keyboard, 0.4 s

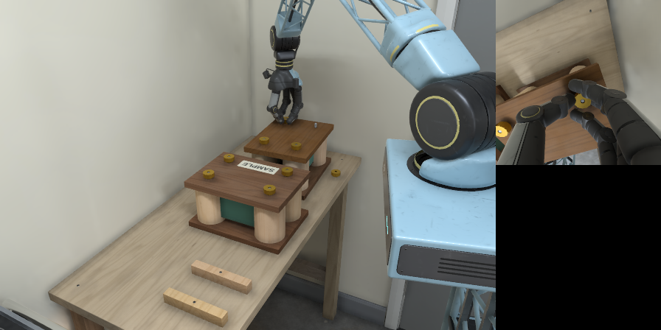R 113 581 1460, 1 100 -1, 79 0 61, 24, tips 0 -17 174, 30 -8 172, 0 30 178, -30 -4 172. Base. Camera 754, -1 47 88, 100 3 0

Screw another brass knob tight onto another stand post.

> a2 f1 s1 e1 x15
